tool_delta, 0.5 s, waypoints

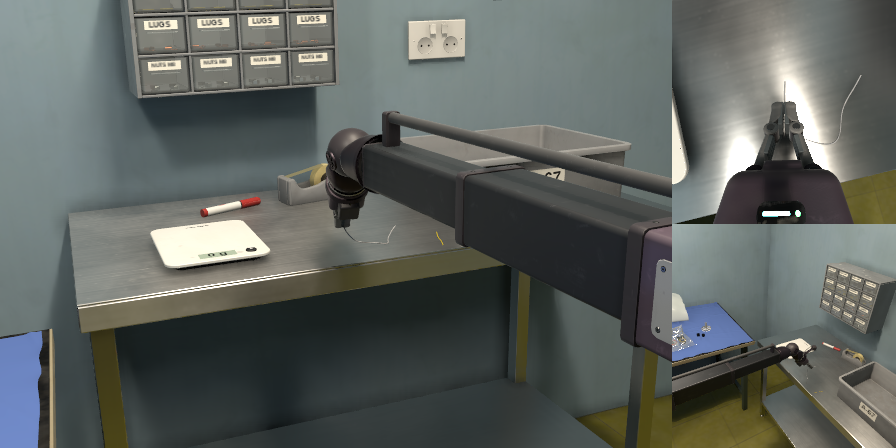R 0 351 1246, -9 73 68, 99 0 13, 0. Camera 1170, -1 28 96, 100 3 0

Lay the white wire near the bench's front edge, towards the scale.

R457476491500479500500
